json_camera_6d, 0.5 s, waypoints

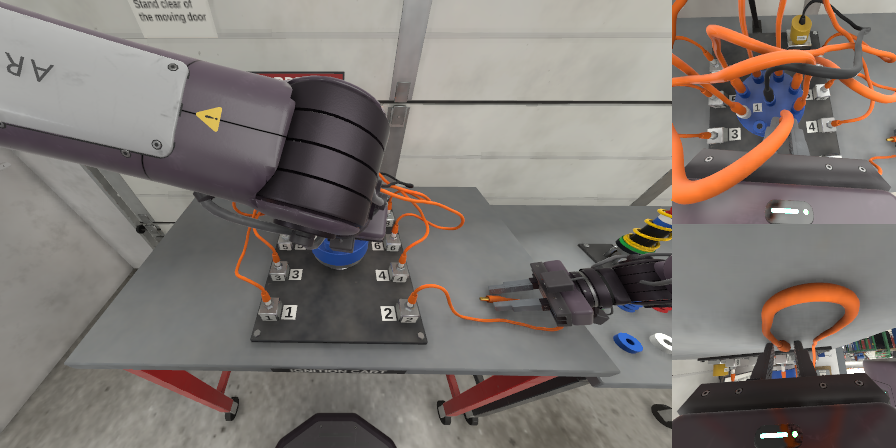R 341 155 471, -81 29 50, -21 67 -71, 28. L 24 16 417, 10 23 97, 98 12 -13, 13. Base. Head 0 43. Camera 441, 0 -73 -68
{"right": {"position": [0.341, 0.155, 0.471], "rotation": [0.542, 0.685, 0.486, -0.207, 0.670, -0.713], "gripper": 0.028}, "left": {"position": [0.024, 0.016, 0.417], "rotation": [0.149, -0.965, 0.214, 0.983, 0.122, -0.134], "gripper": 0.013}, "base": [0.000, 0.000, 0.000], "head": [0.000, 0.752]}

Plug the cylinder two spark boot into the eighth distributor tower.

{"right": {"position": [0.341, 0.156, 0.472], "rotation": [0.548, 0.683, 0.482, -0.207, 0.670, -0.713], "gripper": 0.000}, "left": {"position": [0.025, 0.031, 0.431], "rotation": [0.156, -0.958, 0.240, 0.983, 0.127, -0.131], "gripper": 0.000}, "base": [0.000, 0.000, 0.000], "head": [-0.001, 0.752]}
